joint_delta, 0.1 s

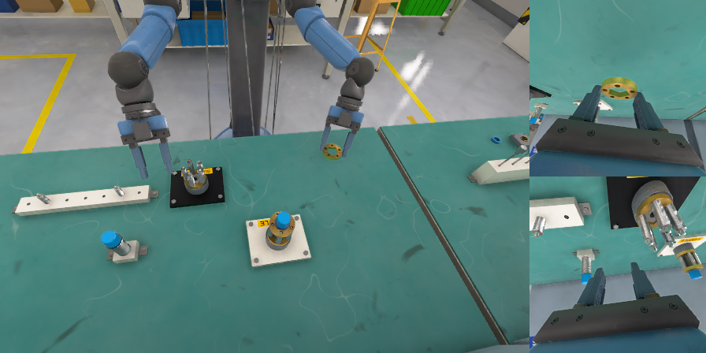R joints -4 6 88 15 -55 -22, 615 -126 138, 62 26 -74, -38 92 1, 46. L joints 34 -15 101 30 -62 -56, 426 329 72, 59 -13 -80, 24 97 1, 58. Torso joints 805. Camera 939 123 629, -57 1 -82, -8 99 7

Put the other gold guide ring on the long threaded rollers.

R512563402466549548500 L406500519481498551495
